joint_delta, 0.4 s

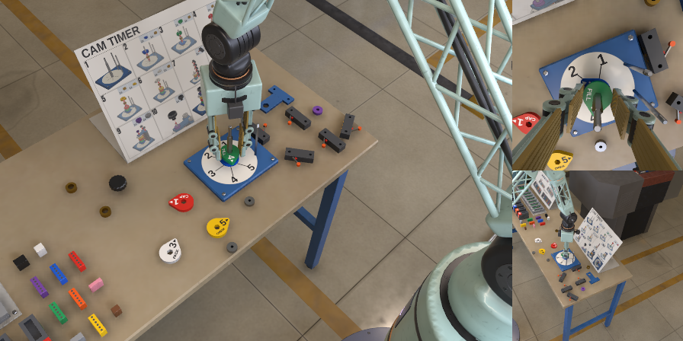R joints -4 41 120 0 18 -146, 680 50 870, 0 0 -100, -50 -87 0, 47. Torso joints 155. Camera 85 585 1860, 41 -43 -80, -68 -73 5

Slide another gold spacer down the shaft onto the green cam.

R500500500500500500511
